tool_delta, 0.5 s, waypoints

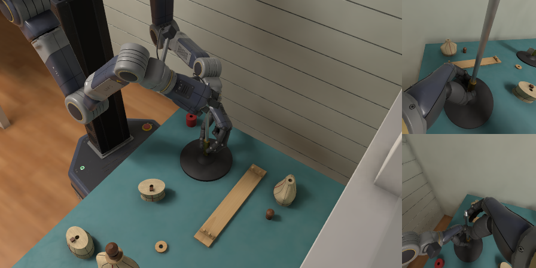R 21 718 725, 31 81 50, 85 0 -53, 13, tips 15 33 124, 24 60 126, 6 61 125, -10 40 65, -21 39 58. L 25 928 731, -40 74 -53, -80 0 60, 11, tips 16 -34 124, 24 -59 125, 7 -60 124, -9 -41 57, -21 -40 52. Base. Camera 989, 1 77 64, 100 -1 0

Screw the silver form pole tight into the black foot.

R501502501540500444499t499501500i500500500m500501500r500500502l500500501 L501496501438500570489t500483494i498507498m499506498r500500500l500500500 B500500500
